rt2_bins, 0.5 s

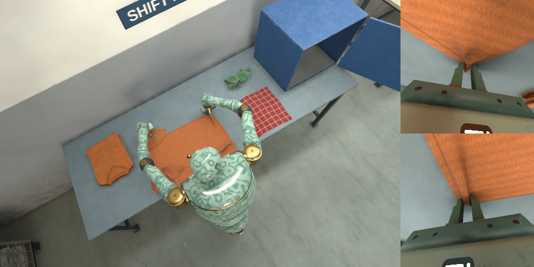R 613 -227 15, 1 1 -100, 0 100 1, 18. L 742 254 17, 38 -1 -93, -1 100 -2, 18. Base. Camera -148 79 1547, 39 -10 -92, -48 -87 -11

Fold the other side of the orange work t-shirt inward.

0 128 132 127 127 129 128 237 129 128 128 128 127 128 238 128 128 128
